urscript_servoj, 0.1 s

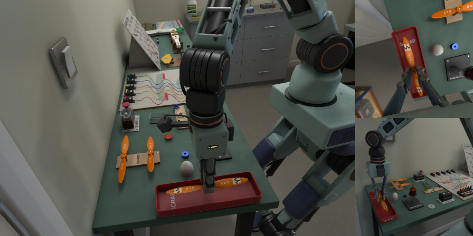R joints 8 33 44 107 -29 52 55, 450 202 62, -1 -1 -100, -10 -99 1, 17. Torso joints 332. Camera 567 540 494, -15 -81 -57, -97 23 -8
servoj([0.1450, 0.5808, 0.7667, 1.8619, -0.5013, 0.9160, 0.9651])
rq_move(224)
set_torso([0.332])

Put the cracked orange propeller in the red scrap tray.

servoj([0.1322, 0.6029, 0.7462, 1.8707, -0.5202, 0.8869, 0.9761])
rq_move(255)
